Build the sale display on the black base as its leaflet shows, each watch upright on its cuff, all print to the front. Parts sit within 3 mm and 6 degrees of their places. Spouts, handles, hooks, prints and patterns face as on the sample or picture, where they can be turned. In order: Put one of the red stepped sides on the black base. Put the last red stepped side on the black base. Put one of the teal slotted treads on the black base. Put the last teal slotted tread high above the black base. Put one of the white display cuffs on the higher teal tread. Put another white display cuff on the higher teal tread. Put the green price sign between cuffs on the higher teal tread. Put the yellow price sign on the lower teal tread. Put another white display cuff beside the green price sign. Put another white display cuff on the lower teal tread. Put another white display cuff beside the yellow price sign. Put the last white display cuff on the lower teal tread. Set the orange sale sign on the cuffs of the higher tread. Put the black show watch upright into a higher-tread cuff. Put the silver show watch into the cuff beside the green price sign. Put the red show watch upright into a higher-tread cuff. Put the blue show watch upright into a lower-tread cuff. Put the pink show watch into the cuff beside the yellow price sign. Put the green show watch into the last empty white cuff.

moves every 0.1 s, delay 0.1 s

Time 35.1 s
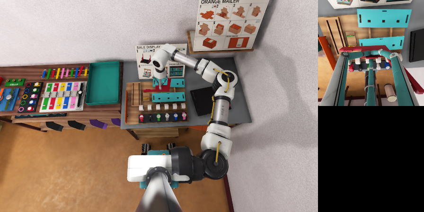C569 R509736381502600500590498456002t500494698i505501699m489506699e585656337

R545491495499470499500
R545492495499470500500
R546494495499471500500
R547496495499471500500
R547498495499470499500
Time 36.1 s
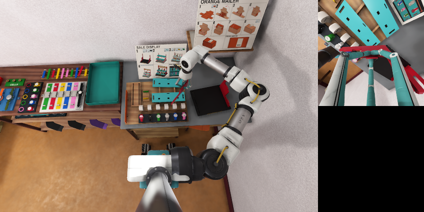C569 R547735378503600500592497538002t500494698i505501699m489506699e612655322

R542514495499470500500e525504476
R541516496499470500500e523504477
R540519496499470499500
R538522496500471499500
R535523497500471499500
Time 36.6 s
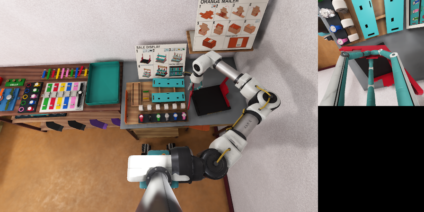C569 R567743376504600500563498577002t500494698i505502699m489506699e623657311

R532524498499473500500
R525521498499478499500
R517517499499484499500
R509514499500490499500
R503510499
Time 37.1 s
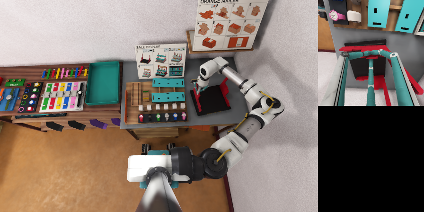C569 R577753376504600500537499593002t500494698i505502699m489506699e626660306

R500506499
hold
hold
hold
hold
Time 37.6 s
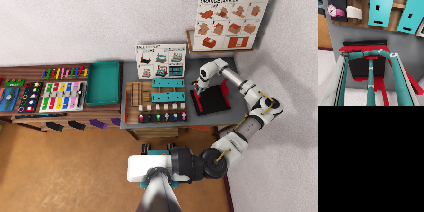C569 R578755376504600500536498593002t500494698i505502699m489506699e626661306

Rt500512495i487495495
hold
hold
hold
hold
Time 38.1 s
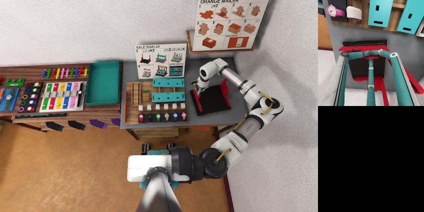C569 R578755376504600500536498593002t500495698i505502699m489506699e626661306

R498498499
hold
hold
hold
R498502499501500500500
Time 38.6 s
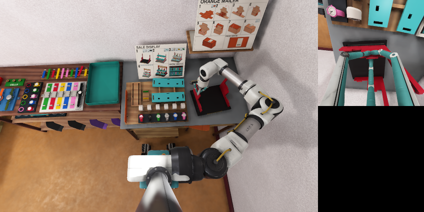C569 R577755376504600500536498593002t500495698i505502699m489506699e626661306

R498506499502499500500
R498512498
R499514498502499500500
R499513498
R499511499
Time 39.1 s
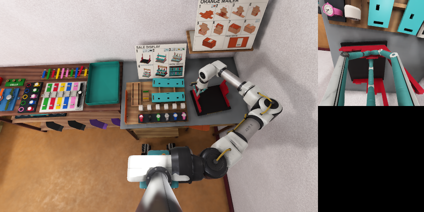C569 R577759376504600502535496594002t500495698i505502699m489506699e626662306

R499509499
R498507499
R498507499
R499506499
R500505498
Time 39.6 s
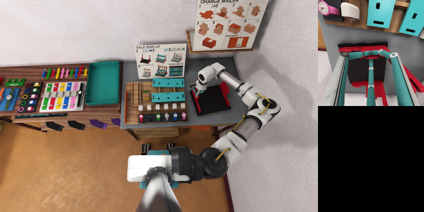C569 R577764376504600503535496594002t500495697i505502699m490507699e625664307

Ri486493495m519488492
R499499499
hold
hold
R499499499t500508497i491496496m512492495
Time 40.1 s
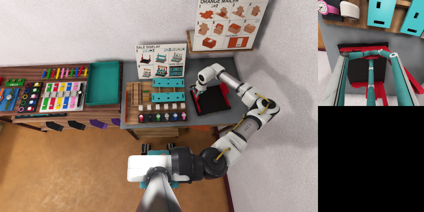C569 R577765376504600503535496594002t500495698i505502700m490507699e625665307

Rt500502499i498499499m503498499
Rt500499500i501500500m499500500
Rt500499500i501501500m499501500
Rt500498500i502501500m499501500
Rt500498500i502502500m499501500
Rt500493501i508505500m495503500
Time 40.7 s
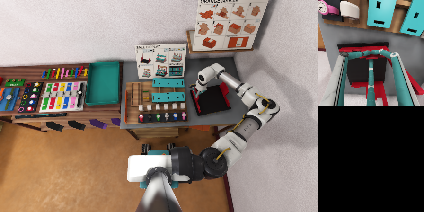C569 R577765376504600503535496594008t500492698i507503700m487508700e625665307

R499499499t500493501i508505500m495502500
Rt500494501i506504500m498501500
Rt500497501m501499500
Rm502498500
Rt500499500
Rt500499500
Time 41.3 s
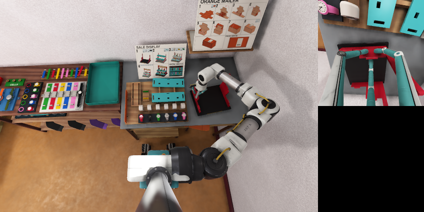C569 R577765376504600503535496594021t500483699i515508700m484509700e625665307

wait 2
R499496499
R499492499
R499486499
R498481498
R497478498
R495478499t500497500i502502500m498501500
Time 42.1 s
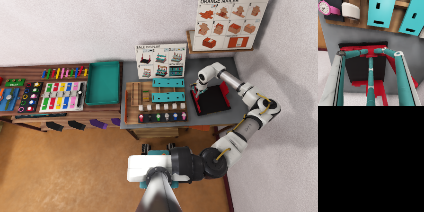C569 R577761376504600503535496594022t500483699i515508700m485509700e626663306

R489481500500502501500t500492500i507504500m493504500
R482485502500505501500t500487500i512507500m489507500e495494507
R473488503500509501500t500484500i514508500m486508500
R466489505500512500500t500483500i515509500m485509500
R458490506500515501500t500483500i515509500m485509500
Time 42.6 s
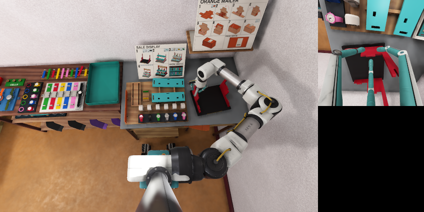C569 R570754377503600503541496591054t500466700i529517700m471516700e623661310

R452491509500517501500t500483500i515509500m485509500
R449493514500519502500t500484500i515509500m485509500
R448496519499520502500t500484500i515509500m485509500
R451501525499520502500t500484500i515509500m485509500
R454507530500519501500t500487500i511506500m489506500
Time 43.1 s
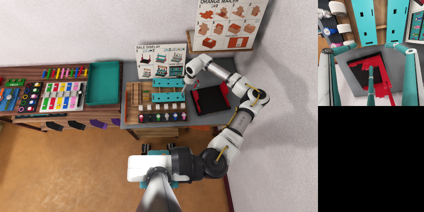C569 R552751382502600501561498579105t500441700i551530700m449529700e613661320

R459512534500517501500
R461516536500516501500i503501499
R464518535500514501500
R465519533501513501500
R469517529501511500500
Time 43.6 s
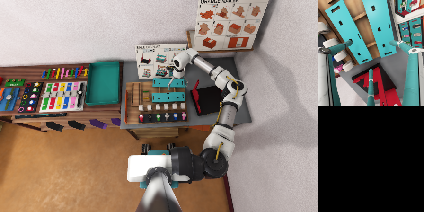C569 R535757397500600499580500560130t500428700i562536699m439535700e594667332

R474516524501509500500
R479514518501507500500
R484511514501505500500
R489509509501504500500
R494508504
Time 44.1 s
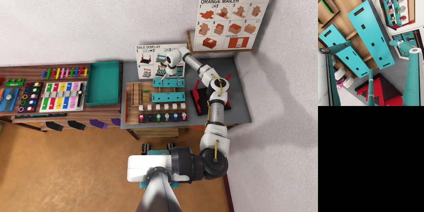C569 R524765408500600499587500549130t500428700i562536699m439535700e576672338

R497507501
R499506499
R499503499
hold
hold
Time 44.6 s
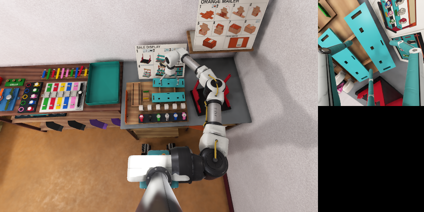C569 R523768409500600500588500547130t500428700i562536699m439535700e575673338

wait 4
R499503499
R499507499
R499516498
R499522498
R499525498
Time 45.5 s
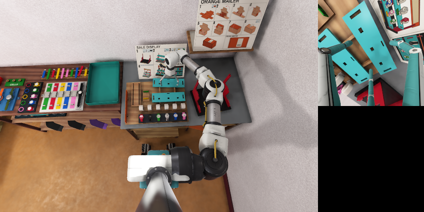C569 R523771409500600500588500547130t500428700i562536699m439535700e574675338

R499523499
R499517499
R499512498
R499506499
hold
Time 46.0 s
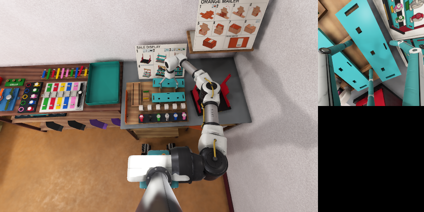C569 R523780408500600500588500547130t500428700i562536699m439535700e571680338

hold
Rt500502499i497498500m501499499
Rt500508500i492496501m506497500
Rt500512500i489494500m510495500
Rt500513500i489494500m511494500
Rt500512500i501500500m499500500
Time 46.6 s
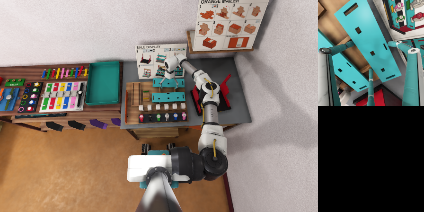C569 R523781409500600500588500547118t500436700i556532700m441534699e571680338

Rt500501500i498499500m502498500
Rt500504500i492493500m508495501
Rt500506500i483489500m516490501
Rt500510500i482489500m518489501
Ri484490500m518490500
